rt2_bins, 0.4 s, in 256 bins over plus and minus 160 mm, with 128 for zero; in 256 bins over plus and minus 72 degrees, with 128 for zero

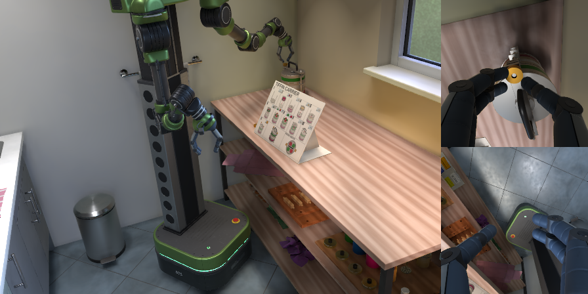R 395 -336 1012, -1 -1 -100, -83 -56 1, 48, tips 0 -33 146, 12 32 146, -12 32 147. L 84 921 998, 0 -1 -100, 77 64 -1, 17, tips 0 17 145, 12 -16 147, -12 -16 147. Base. Camera 1337 -1455 1762, -55 70 -45, 81 57 -9

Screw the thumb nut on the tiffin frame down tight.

0 128 128 128 128 128 128 157 128 128 128 128 128 128 128 128 128 128 128 123 129 127 186 198 128 128 128 128 129 128 128 129 128 128 128 128
